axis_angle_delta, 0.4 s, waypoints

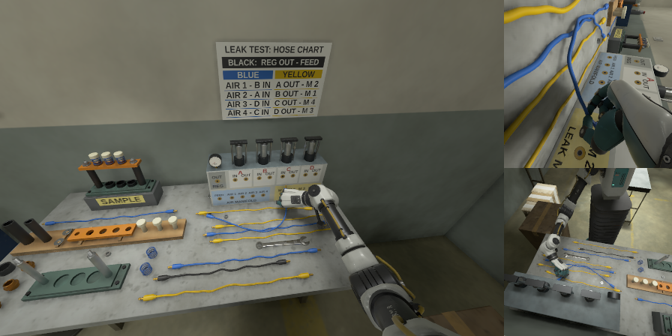R 612 -419 888, 78 -18 -60, 23 97 0, 0, tips 19 39 105, 19 55 110, 6 45 61, -10 44 55, -23 43 50. Base. Head -22 33. Camera 84 -39 1498, 76 -31 -56, -38 -93 0

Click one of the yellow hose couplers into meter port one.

position: -2.4 0.6 0.7; rotation: -0.36 0.81 -0.46 0.3; thumb: 0.1 1.1 -0.5; index: 0.3 -1.5 -1.0; middle: 0.0 0.0 0.0; ring: 0.0 0.0 0.0; little: 0.1 -0.1 0.1
base: 0.0 0.1 0.0
